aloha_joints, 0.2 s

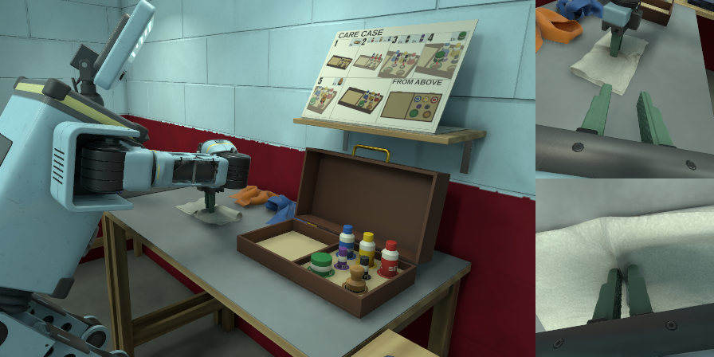R joints 112 8 -88 81 -99 89 73, 524 17 14, 0 0 -100, -1 -100 0, 10. L joints 115 84 -99 117 -26 42 -87, 445 249 115, 20 -90 -38, -98 -21 -2, 31. Torso joints 349. Base. Camera -225 -1090 477, 66 71 -25, 74 -68 3
[1.999, 1.458, -1.727, 2.036, -0.451, 0.735, -1.515, 0.28, 1.961, 0.139, -1.539, 1.410, -1.723, 1.554, 1.280, 0.09, 0.349, 0.000, 0.000, 0.000]

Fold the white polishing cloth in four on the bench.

[1.999, 1.457, -1.727, 2.035, -0.451, 0.735, -1.514, 0.28, 1.959, 0.139, -1.537, 1.403, -1.717, 1.554, 1.274, 0.09, 0.349, 0.000, 0.000, 0.000]
